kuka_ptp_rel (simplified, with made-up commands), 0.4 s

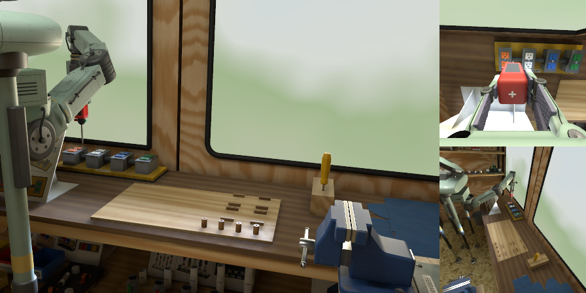R joints -7 116 -92 54 -67 103 44, 727 373 285, 1 1 -100, 33 -94 -1, 41. Torso joints 615. Base. Camera -408 -947 529, 84 49 -24, 52 -85 4

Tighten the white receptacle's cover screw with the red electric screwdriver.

PTP_REL {A1 8.77, A2 0.16, A3 1.69, A4 5.50, A5 1.09, A6 -0.39, A7 -1.63}
GRIP(29.9)
